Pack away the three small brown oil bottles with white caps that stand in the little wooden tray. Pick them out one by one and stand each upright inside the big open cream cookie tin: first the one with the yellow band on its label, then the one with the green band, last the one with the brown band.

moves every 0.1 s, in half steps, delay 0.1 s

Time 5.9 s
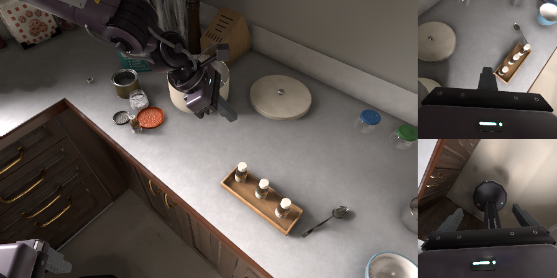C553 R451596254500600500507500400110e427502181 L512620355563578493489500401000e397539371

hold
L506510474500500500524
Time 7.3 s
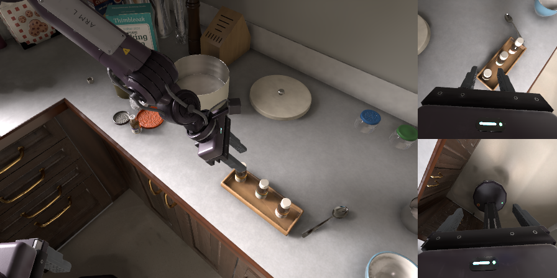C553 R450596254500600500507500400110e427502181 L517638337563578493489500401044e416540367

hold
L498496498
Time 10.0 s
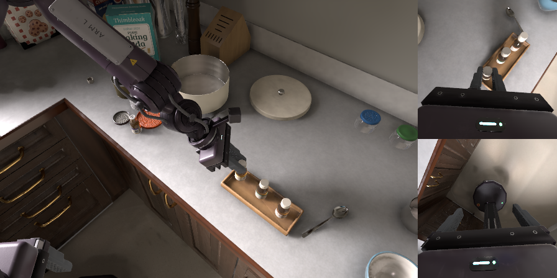C553 R451596254500600500507500400110e427502181 L518642336563578493489499401020e419542366

L490404518
L484414544
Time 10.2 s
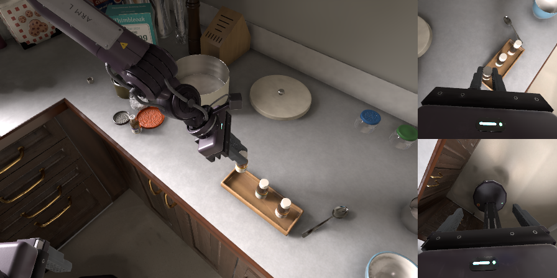C553 R451596254500600500507500400110e427502181 L517632338563578493489500401020e414539367

L480434570e440498518
L476464590e444514520
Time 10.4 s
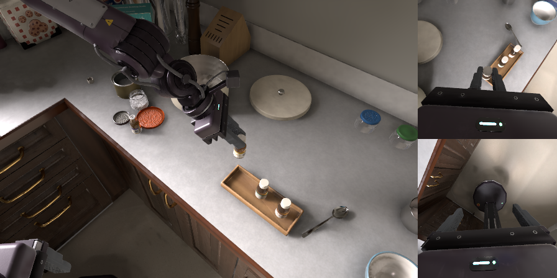C553 R450596254500600500507500400110e427502181 L515623344563578493489500401020e407538368

L474486598e450524520
L472498598e458526516
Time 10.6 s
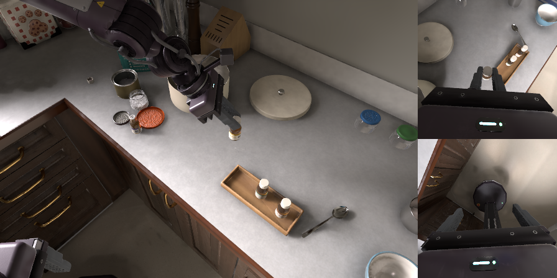C553 R450596254500600500507500400110e427502181 L512620355562578493489499401020e400539371

L472500598e464520512
L472500598e472516508
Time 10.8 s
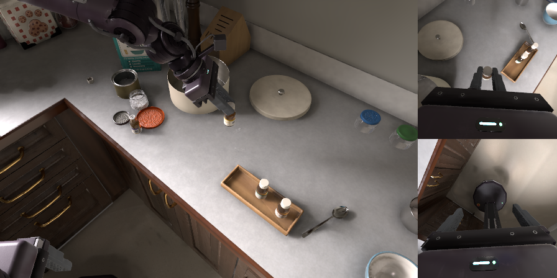C553 R450596255500600500507500400110e427502181 L510620363563578493489499401020e395542373

L470500600e480510504
L470500600e488506502
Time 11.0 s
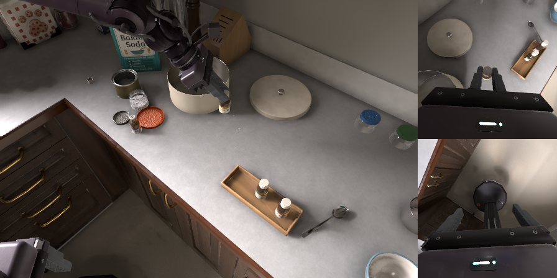C553 R450596254500600500507500400110e427502181 L507621377563578493489499401020e391544374

L472498600e496504502
L472500600
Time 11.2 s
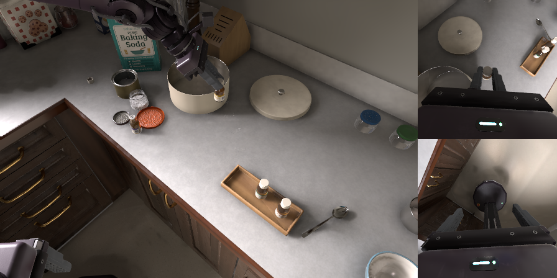C553 R450596254500600500507500400110e427502181 L505621386563578493489500401020e389544374

L472502596
L474504580
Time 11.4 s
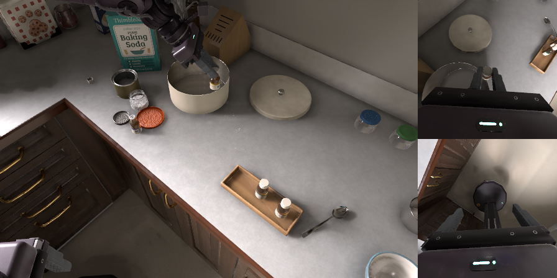C553 R450596254500600500507500400110e427502181 L502621398562578493489500401020e389545374

L480504560
L488502530
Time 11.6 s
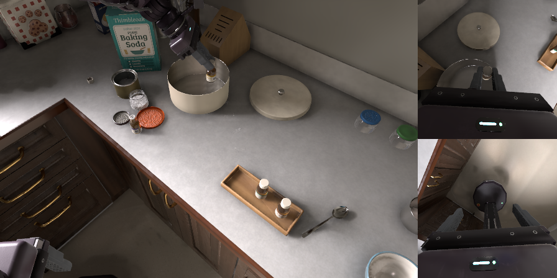C553 R450596255500600500507500400110e427502181 L499622409562578493489499401020e389547375

L494498506
hold
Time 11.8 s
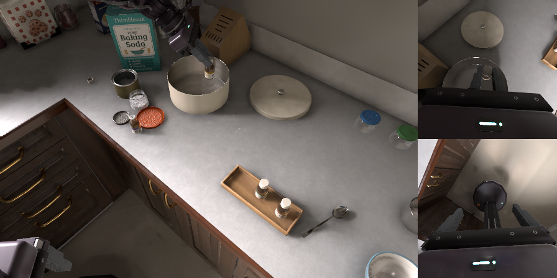C553 R450596255500600500507500400110e427502181 L498622412563578493489500401020e390548375

hold
hold
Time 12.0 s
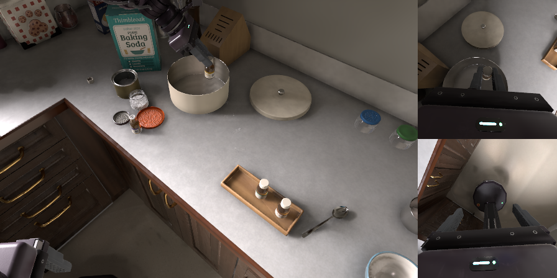C553 R450596254500600500507500400110e427502180 L498622412562578493490500401020e390548375

hold
L496520496
L496544496
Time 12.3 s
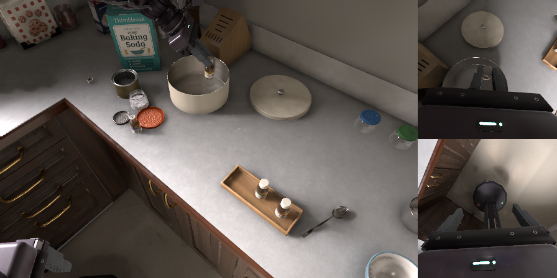C553 R450596254500600500507500400110e427502181 L498622412562578493490500401020e390548375

L496566498
L498576498e518538508
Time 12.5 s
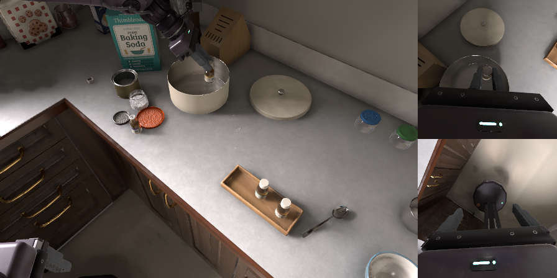C553 R450596254500600500507500400110e427502181 L498627412562578493490500401020e391550376

L496570498e520534506
L496554496e516528504
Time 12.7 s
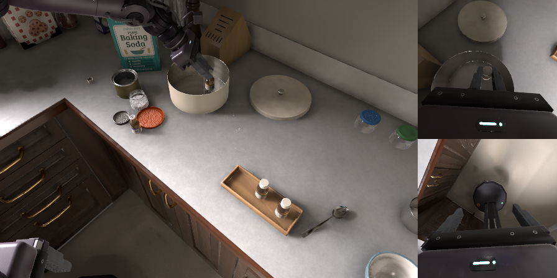C553 R450596254500600500507500400110e427502181 L498636412562578493489500401020e393554377

L494534496e512520502
L494518496e510508500
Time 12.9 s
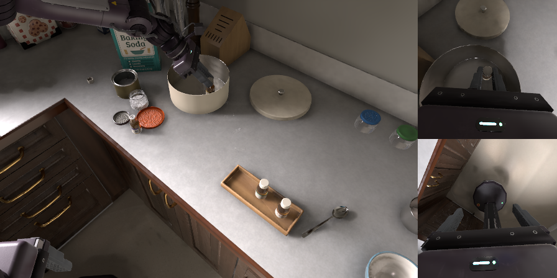C553 R451596255500600500507500400110e427502181 L498643412562578493489499401020e394557377

L496508496
L496502496500502500524
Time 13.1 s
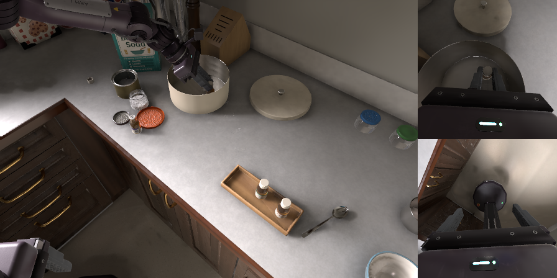C553 R451596254500600500507500400110e427502180 L498646412562578493490500401020e395559377

hold
L494500498500500500500
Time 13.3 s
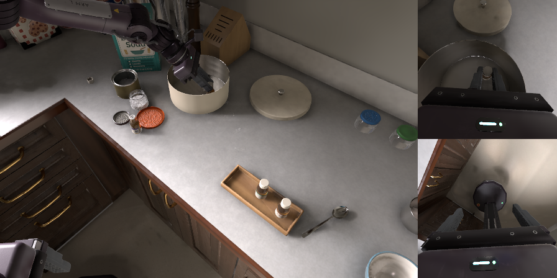C553 R450596254500600500507500400110e427502180 L498646412563578493489500401020e395559377

hold
L496498496
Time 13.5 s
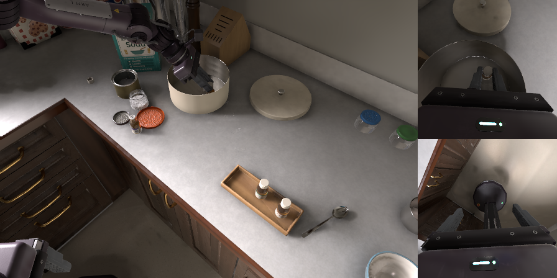C553 R450596254500600500507500400110e427502181 L498646412563578493489500401028e395559377

hold
hold
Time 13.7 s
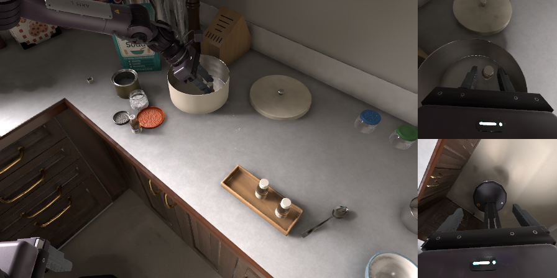C553 R451596255500600500507500400110e427502181 L498647412563578493489500401044e395559377

hold
hold
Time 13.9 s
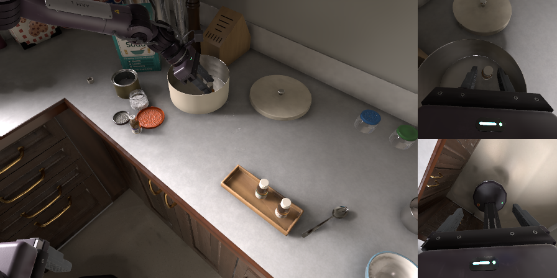C553 R450596254500600500507500400110e427502181 L498647412563578493489500401044e395559377

hold
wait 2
L494494496
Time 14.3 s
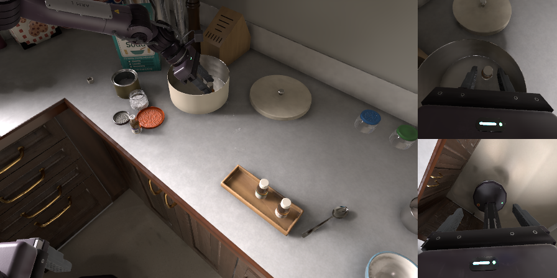C553 R451596254500600500507500400110e427502181 L498647412563578493489500401044e395559377

hold
hold
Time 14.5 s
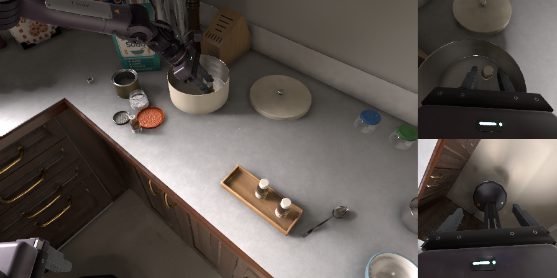C553 R451596254500600500507500400110e427502181 L498647412563578493489500401044e395559377

L494496496
hold
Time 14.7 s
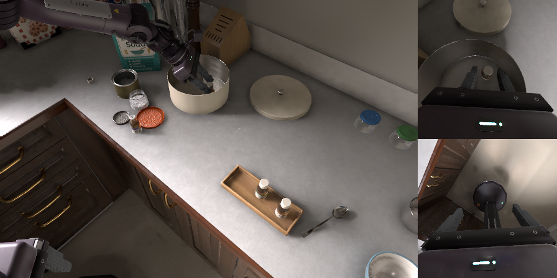C553 R450596254500600500507500400110e427502181 L498646412563578493489500401044e395559377

L496492496
L496470494
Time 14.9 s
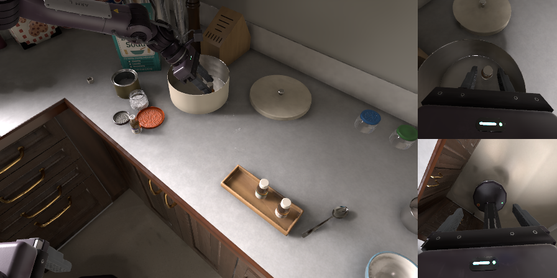C553 R450596254500600500507500400110e427502181 L498646412563578493489500401044e395559377

L498444486
L508430464
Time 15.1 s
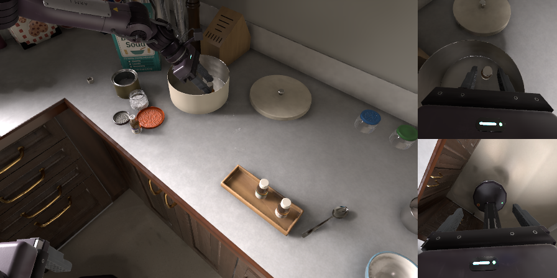C553 R451596254500600500507500400110e427502181 L498644411562578493489500401044e394558377

L516434438
L524458418e500472494
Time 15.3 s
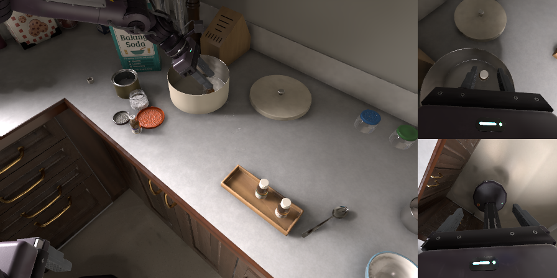C553 R450596255500600500507500400110e427502180 L499637408563577493489500401044e392555377

L528482406e510484496
L530496402e516496498
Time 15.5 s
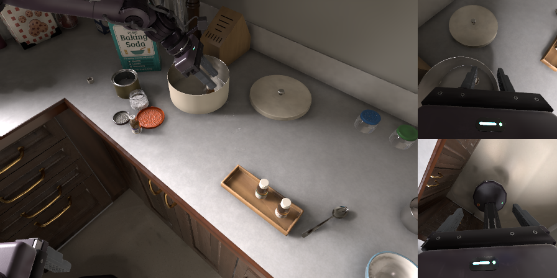C553 R450596254500600500507500400110e427502180 L502632400563578493489500401044e391551376

L532500404e522498498
L530500404e532490494
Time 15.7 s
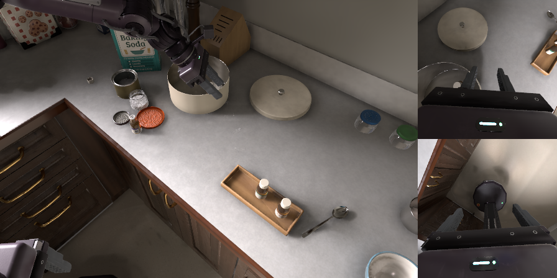C553 R451596254500600500507500400110e427502181 L506631389562578493489500401044e392550376

L530498402
L530496402
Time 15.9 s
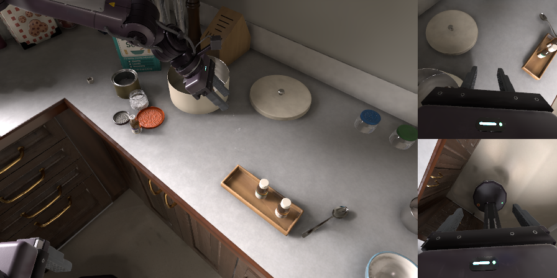C553 R451596254500600500507500400110e427502181 L509632381562578493489500401044e395549375

L532496402
L532498402
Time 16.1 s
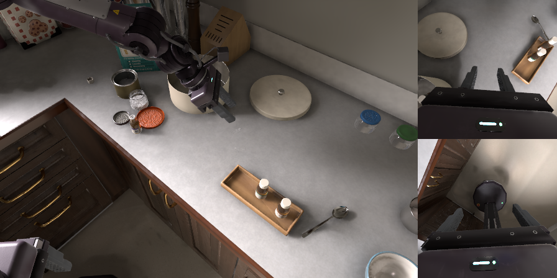C553 R450596254500600500507500400110e427502181 L513632368562578493489500401044e400547374

L532500404
L532498404
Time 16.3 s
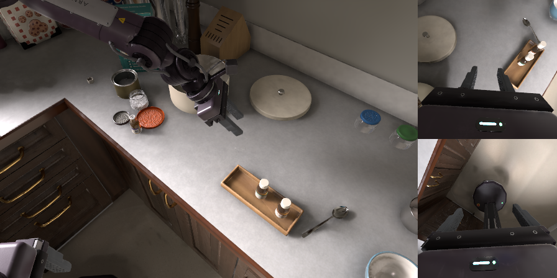C553 R450596254500600500507500400110e427502181 L517632357562578493489500401044e406545372

L532498404
L530500404e570476456
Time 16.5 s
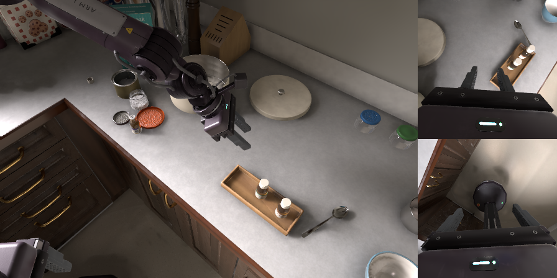C553 R451596254500600500507500400110e427502181 L520632349562578493489500401044e413542369

L528506408
L524516428
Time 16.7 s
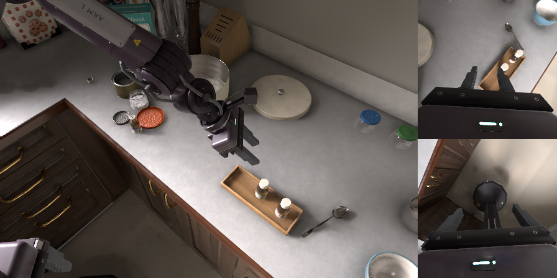C553 R451596254500600500507500400110e427502181 L525633336562578493489500401044e420539364

L516522452
L506514476
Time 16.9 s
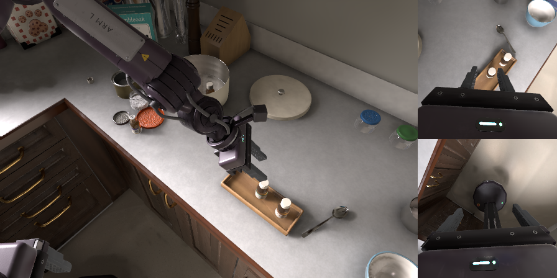C553 R451596254500600500507500400110e427502181 L528635327562578493489500401044e427539360

hold
L496498498
